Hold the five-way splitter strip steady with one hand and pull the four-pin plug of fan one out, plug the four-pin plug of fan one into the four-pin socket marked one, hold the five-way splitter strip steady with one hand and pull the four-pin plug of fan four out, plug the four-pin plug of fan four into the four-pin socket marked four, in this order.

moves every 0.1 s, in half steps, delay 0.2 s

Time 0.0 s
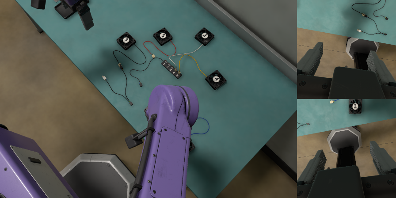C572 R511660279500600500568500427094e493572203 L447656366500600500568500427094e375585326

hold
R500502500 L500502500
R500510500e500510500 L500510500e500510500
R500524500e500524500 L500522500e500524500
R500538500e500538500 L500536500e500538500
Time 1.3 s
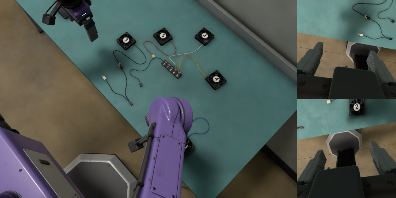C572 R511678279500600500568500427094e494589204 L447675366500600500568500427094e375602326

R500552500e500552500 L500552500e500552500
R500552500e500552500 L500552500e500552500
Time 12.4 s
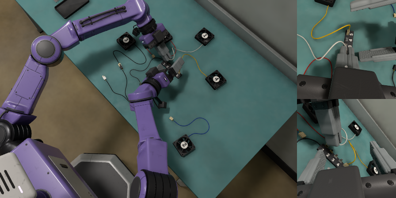C572 R521713355551534579566426490094e503648242 L518719362553566446429500430004e417678348

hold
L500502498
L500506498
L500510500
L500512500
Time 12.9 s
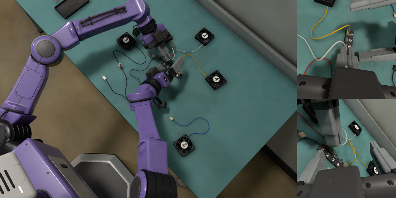C572 R521713355551534579566426490094e503648242 L518719362553566446429500430004e417678348

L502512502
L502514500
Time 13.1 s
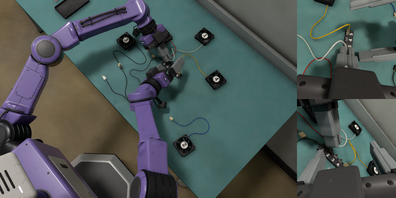C572 R521713355551534579566426490094e503648242 L518720362553566446429500430004e417679348

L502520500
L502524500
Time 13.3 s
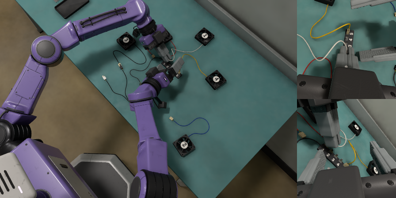C572 R521713355551534579566426490094e503648242 L518720362553565446429500430004e417679348

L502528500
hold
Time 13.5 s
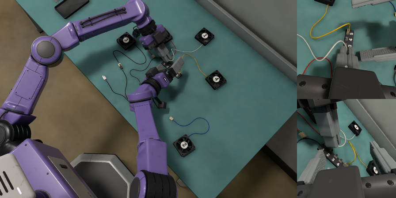C572 R521713355551534579566426490094e503648242 L518720362554565446429501430004e417679349

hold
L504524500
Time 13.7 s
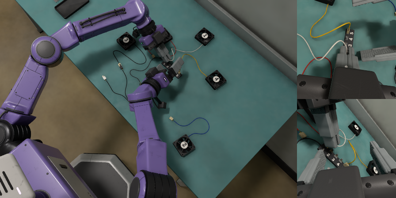C572 R520713355551534579566426490094e503648242 L518721362554565446429501430004e417680349

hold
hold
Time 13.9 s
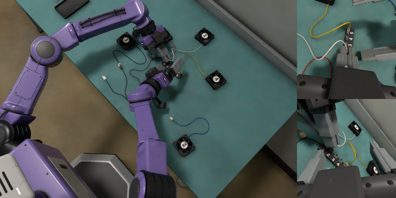C572 R520713355551534579566426490094e503648242 L518721362554565446429501430004e417680349

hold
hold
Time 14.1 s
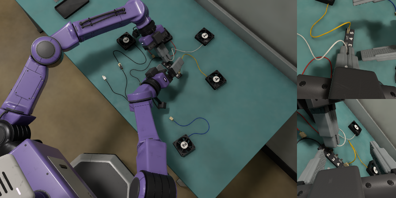C572 R520713355551534579566425490094e503648242 L518721362554565446429501430004e417680349

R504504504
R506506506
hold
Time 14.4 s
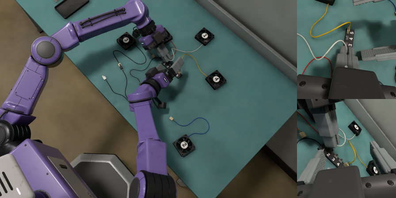C572 R521713355551534579566425490094e503648242 L518721362554565446429501430004e417680349

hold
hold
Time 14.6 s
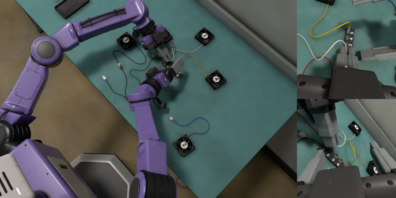C572 R521713355551534579566426490094e503649242 L518721362554565446429501430004e417680349

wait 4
L502518498
L502512498
L502504498
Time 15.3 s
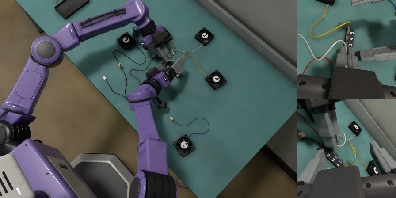C572 R521713355551534579566426490094e503649242 L518721362554565446429501430004e417680349

L502498498
L504494498
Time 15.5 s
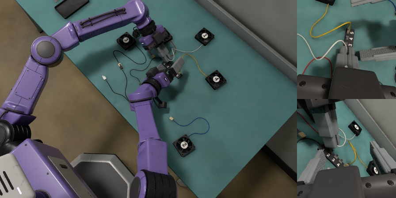C572 R521713355551534579566426490094e503649242 L518721362554565446429500430004e417680349

hold
R500500500
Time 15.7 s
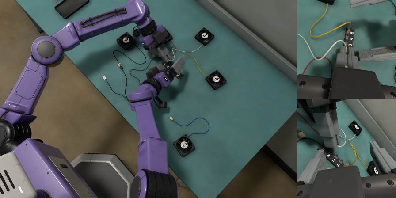C572 R521714355551534579566426490094e503649242 L518721362553566446429500430004e417679349

hold
hold
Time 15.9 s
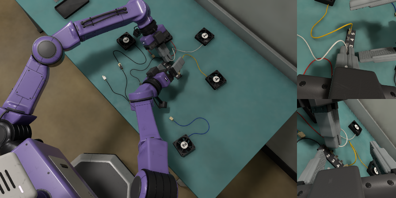C572 R521713355551534579566426490094e503649242 L519720362553566446429500430004e418679348

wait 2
R498500498
R496498496
hold
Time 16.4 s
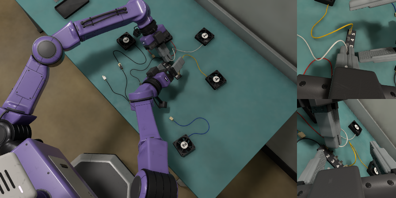C572 R521714356551534579566426490094e503649242 L519720362553566446429500430004e418679348

hold
hold
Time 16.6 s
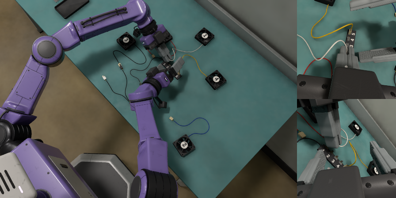C572 R521714355551534579566426490094e503649242 L519720362553566446429500430004e418679348

hold
L500498498498502498500
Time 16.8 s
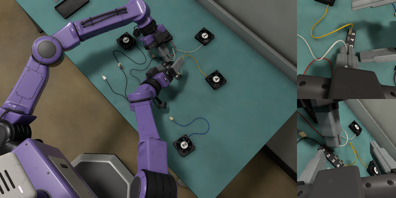C572 R521713355551534579566426490094e503649242 L519720362553566446429500430004e418679348

L500496496496504496500
L500498496496506496500
L498500496496508496500
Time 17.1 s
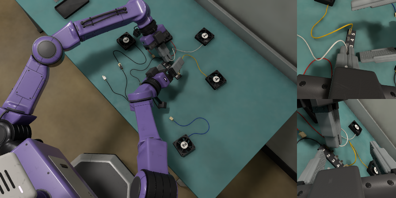C572 R521713355551534579566426490094e503649242 L519720362553565446428500430004e418679348

hold
hold
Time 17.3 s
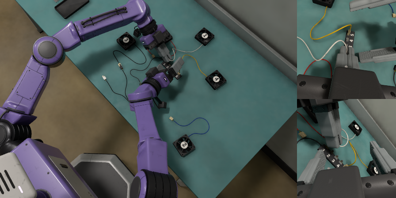C572 R521713355551534579566426490094e503649242 L519720361552563443427500432004e419680348

hold
L500500502
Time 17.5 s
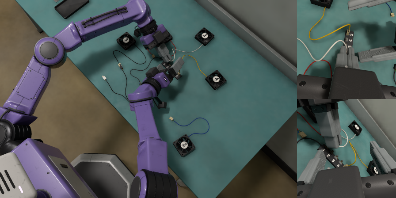C572 R521713355551534579566426490094e503649242 L518720361552563442426500433004e419681348

hold
L500502502
hold
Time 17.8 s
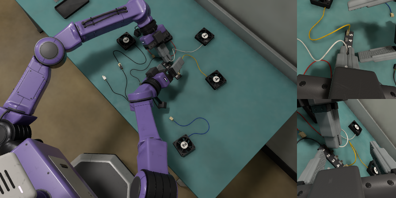C572 R521713355551534579566426490094e503649242 L518720361552563442426500433004e419681348

L500504500
hold
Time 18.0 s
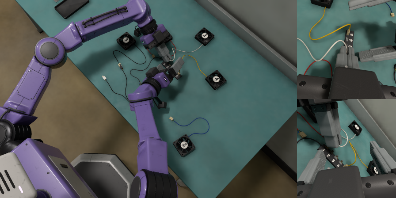C572 R521713355551534579566426490094e503649242 L518720362552563442426500433004e419681348

L500504500
L500504498
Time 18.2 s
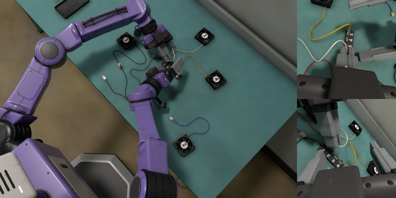C572 R521713355551534579566426490094e503649242 L518720362552563442426500433004e419681348

L500506498
L500508500
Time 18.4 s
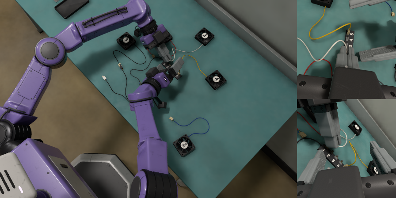C572 R521713355551534579566426490094e503649242 L518720362552563442426500433004e419681348

L500512500
L500514500
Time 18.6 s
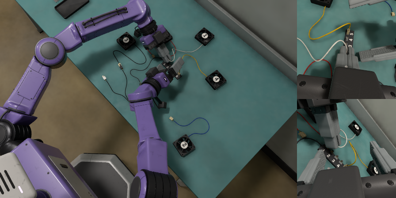C572 R521713355551534579566426490094e503649242 L518721361552563442426500433004e419681348

L502514500
hold
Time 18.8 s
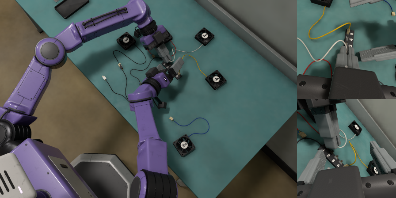C572 R521713355551534579566426490094e503649242 L518721361552562442426500433004e419681348

hold
hold
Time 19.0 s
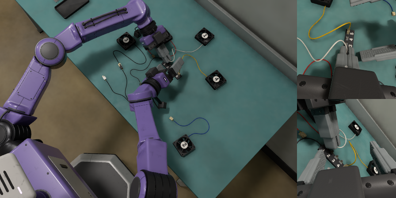C572 R521713355551534579566426490094e503649242 L518721361553562442426500433004e419682348

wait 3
R502502502
hold
hold
R518502494500506500500 L500510500
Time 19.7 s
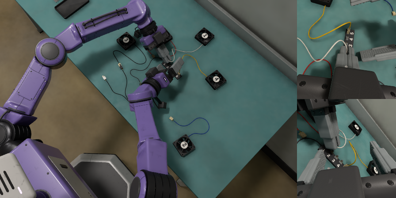C572 R521713355551534579566426490094e503649242 L519721361552562442426500433004e419682348

R532502487500510500500 L500512500
R544504489500510500500 L500514500
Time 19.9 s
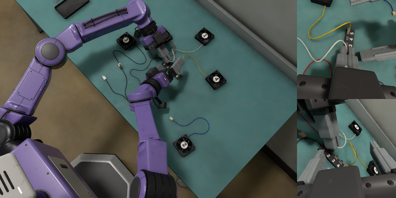C572 R521713355551534579566426489094e503649242 L519721361553562442426500433004e419682348

R542504499
R530506509 L500516500
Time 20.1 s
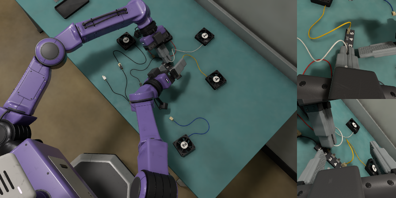C572 R524713354554534577566426487094e503649242 L519722361553562442426501433004e419682348

R518510512 L500514500
R506514510 L500506500
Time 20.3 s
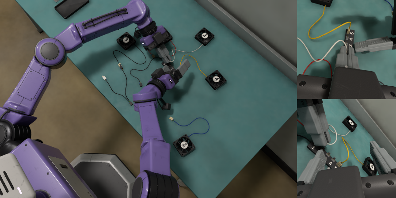C572 R527714353555534577565426486094e504649242 L519722361553562442426501433004e419682348

R502518508 L500500500500500502510
L500500500500500502509
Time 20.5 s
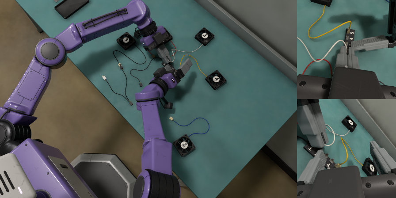C572 R529714355555534576565426486094e504650242 L519722361553562442426501433004e419682348

L502500502
hold
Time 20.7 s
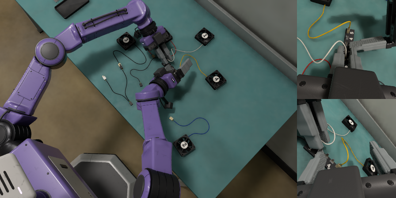C572 R529715355555534577565426486092e505651243 L518722361552563442426500433014e419682348

L502500504
L502498502
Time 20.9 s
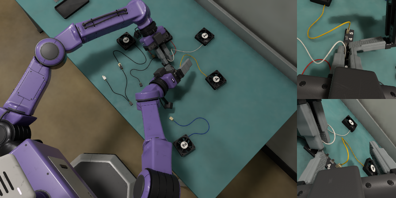C572 R529715355555534577565426486092e505651243 L518722361552563442426500433013e419682348

L500494502
L500492502
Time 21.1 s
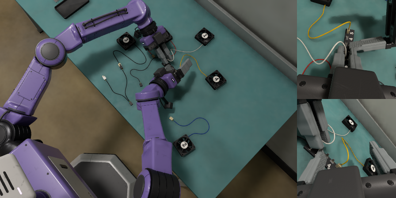C572 R529715355555534577566426486092e505651243 L518722361552563442426500433013e420682348

L500490502
hold
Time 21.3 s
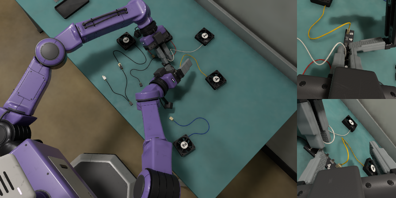C572 R529715355555534577566426486092e505651243 L518721361552563442426500433013e419681348

hold
hold
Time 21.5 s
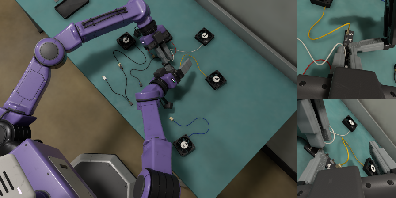C572 R529715355555534577566426486092e505651243 L518720361552563442426500433013e419681348

L502502502500500500487
hold
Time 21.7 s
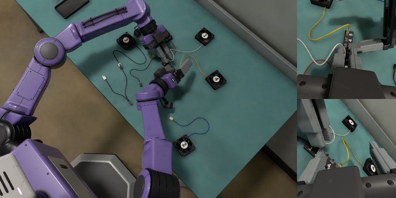C572 R529715355555534577566426486092e505651243 L518720361552563442426500433013e419681348

hold
hold
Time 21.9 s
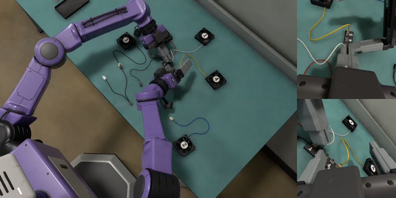C572 R529715355555534577566426486092e505651243 L518720361552563442426500433001e419681348

hold
L502508502
L502512502
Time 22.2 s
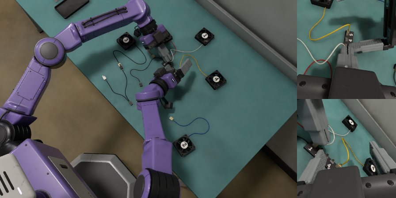C572 R529715355555534577566426486092e505651243 L518720361552563442426500433001e419681348

L502518502
L502522502
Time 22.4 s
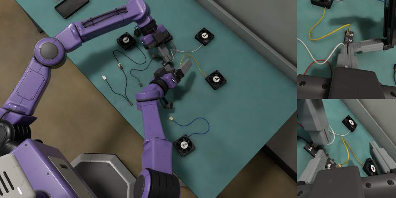C572 R529715355555534577566426486092e505651243 L518720361553563442426501433001e419681348

L502526504
L502526504
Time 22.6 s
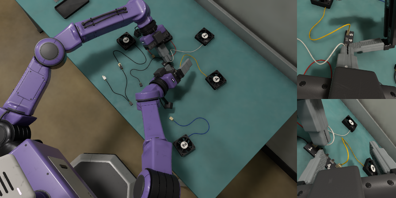C572 R529715355555534577565426486092e505651243 L519720361553562442426501433002e419681348

L502524502
hold
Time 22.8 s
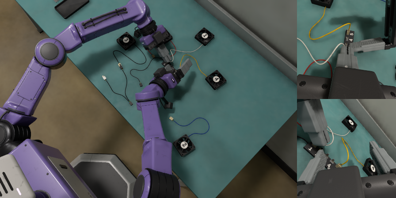C572 R529715355555534577565426486092e505651243 L519721362553562442426501433001e420682348

L502522502
hold
hold
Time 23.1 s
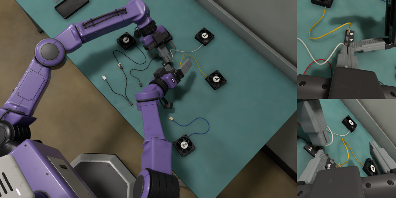C572 R529715355555533577565426486093e505651243 L518721362553562442426501433001e420682348

L502514502
L500506500500500504513
L500504500
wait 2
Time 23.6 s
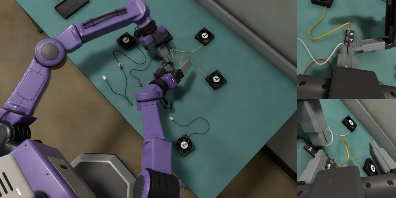C572 R529715355555534577565426486092e505651243 L518722361553562442426500433014e419682348

L500500504
R500516504 L500492504
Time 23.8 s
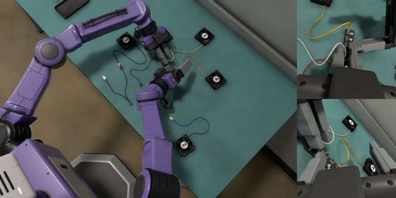C572 R529715355555534577566426486092e505651243 L518721361552562442426500433014e419682348

R502518504 L496480506
R502522504 L492464506
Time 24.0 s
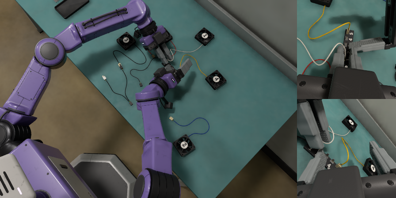C572 R529715355555534577566426486092e505651243 L518721361552563442426500433014e419681348

R502526504 L490452506
R502530506 L496448498
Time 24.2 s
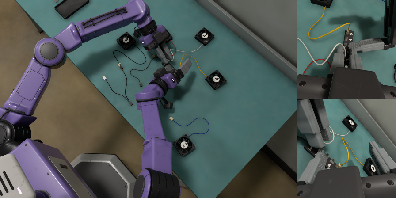C572 R529715355555534577565426486092e505651243 L518720361552563442426500433014e419681348

R502532506 L504456488e494482500
L517474478504502504500e506484494
